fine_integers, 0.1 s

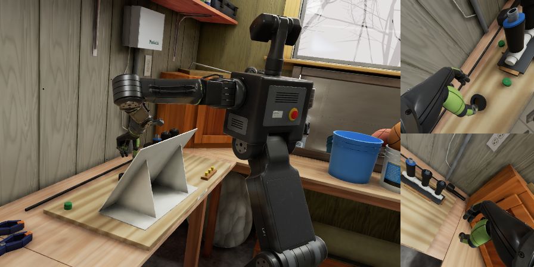R 518 -205 331, 0 0 -100, 83 56 0, 35, tips 15 22 124, 24 72 126, 6 72 126, -10 40 66, -22 39 60. L 407 382 122, -1 0 -100, -99 -16 1, 61, tips 15 -9 125, 24 -85 125, 6 -85 125, -10 -40 66, -22 -39 60. Base. Camera -830 901 584, 79 -56 -24, -55 -83 12
51759,-20511,33101,14788,27692,-24,3454,1492,2217,12432,2413,7153,12557,624,7190,12574,-995,4023,6593,-2165,3872,5964,40736,38205,12204,23858,-20357,-42,6094,1523,-895,12461,2403,-8500,12549,603,-8479,12549,-1009,-4026,6567,-2173,-3874,5963,0,0,0

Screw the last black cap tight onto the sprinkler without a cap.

51775,-20512,33092,14796,27705,-23,3438,1503,2211,12433,2410,7158,12555,620,7231,12574,-998,4038,6559,-2106,3947,5890,39917,39890,8176,25128,-18745,-43,6134,1531,-864,12461,2400,-8518,12549,600,-8497,12552,-1016,-4023,6547,-2123,-3917,5940,0,-6,3
